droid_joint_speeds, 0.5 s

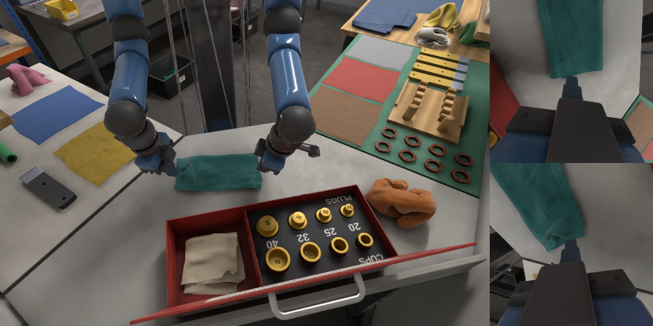R joints -7 15 76 11 -97 -63, 491 -118 59, -14 18 -97, 93 -31 -19, 0. L joints -4 22 64 14 -102 -102, 500 133 61, -28 -23 -93, -93 31 20, 0. Torso joints 767. Base. Camera 947 58 625, -64 4 -77, 8 100 -2

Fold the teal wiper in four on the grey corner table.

[-0.10, -0.22, 0.30, -0.03, 0.20, 0.71, 1.00, -0.10, -0.06, 0.10, -0.08, -0.06, -0.56, 0.99, 0.000, 0.000, 0.000, 0.000]
